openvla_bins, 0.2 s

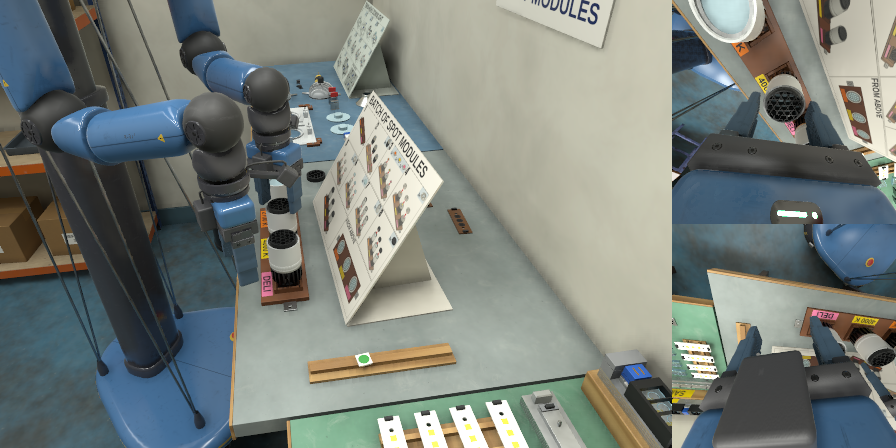R -147 57 732, 3 83 56, -46 -48 75, 71. L -111 -45 948, 4 83 56, 86 25 -44, 64. Base. Camera 605, -4 -83 -56

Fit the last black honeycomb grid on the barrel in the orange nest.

128 128 128 128 128 128 191 128 118 124 128 128 128 174 128 128 128
